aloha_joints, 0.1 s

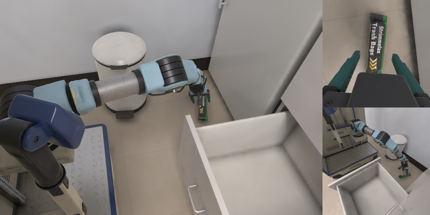R joints 83 85 34 65 -75 25 -2, 472 -797 98, 19 -34 -92, -31 -91 27, 70. Torso joints 135. Camera -294 -365 1064, 61 -17 -77, -23 -97 3
[1.453, 1.477, 0.593, 1.143, -1.303, 0.431, -0.033, 0.88, 0.135]

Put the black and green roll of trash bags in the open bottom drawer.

[1.427, 1.621, 0.648, 0.941, -1.267, 0.465, -0.167, 0.88, 0.137]
